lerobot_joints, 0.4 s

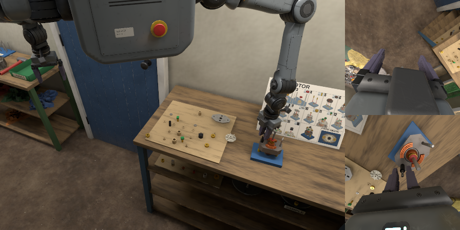R joints 3 80 -107 90 14 -10 -15, -36 -550 141, 0 0 -100, -96 -27 0, 23. L joints 77 80 -100 124 -71 -15 131, 318 388 385, 0 0 -100, 0 -100 0, 94. Torso joints 767. Base. Camera -754 51 995, 74 -16 -66, -22 -98 -1
{"right_j1.pos": 2.9, "right_j2.pos": 80.2, "right_j3.pos": -107.4, "right_j4.pos": 89.6, "right_j5.pos": 14.4, "right_j6.pos": -9.7, "right_j7.pos": -15.3, "right_grip.pos": 24, "left_j1.pos": 76.6, "left_j2.pos": 80.2, "left_j3.pos": -100.2, "left_j4.pos": 123.8, "left_j5.pos": -71.4, "left_j6.pos": -14.6, "left_j7.pos": 131.3, "left_grip.pos": 100, "t1.pos": 767.0, "forward.pos": 0.0, "left.pos": 0.0, "turn_left.pos": 0.0}

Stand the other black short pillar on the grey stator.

{"right_j1.pos": 4.2, "right_j2.pos": 92.0, "right_j3.pos": -105.4, "right_j4.pos": 106.0, "right_j5.pos": 11.5, "right_j6.pos": -14.0, "right_j7.pos": -19.2, "right_grip.pos": 29, "left_j1.pos": 76.6, "left_j2.pos": 80.2, "left_j3.pos": -100.2, "left_j4.pos": 123.8, "left_j5.pos": -71.5, "left_j6.pos": -14.6, "left_j7.pos": 131.3, "left_grip.pos": 100, "t1.pos": 766.8, "forward.pos": 0.0, "left.pos": -0.1, "turn_left.pos": 0.0}
